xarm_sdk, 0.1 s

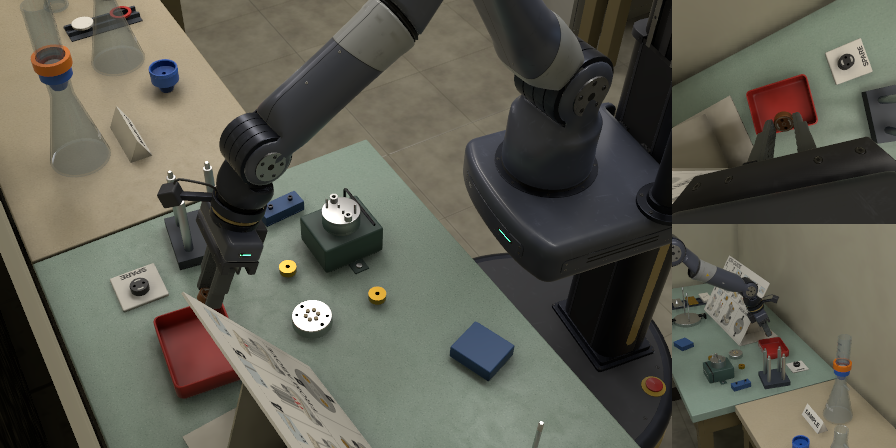R 643 114 108, 38 7 -92, 4 -100 -6, 27. Base. Camera 741 886 1009, -24 -66 -72, -93 36 -2
arm.set_servo_cartesian([643.1, 113.7, 107.9, -176.2, -22.7, 0.9])
arm.set_gripper_position(208)
base.move(0.0, 0.0, 0.0)

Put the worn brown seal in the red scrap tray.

arm.set_servo_cartesian([668.6, 125.7, 95.4, -179.8, -28.0, 10.0])
arm.set_gripper_position(0)
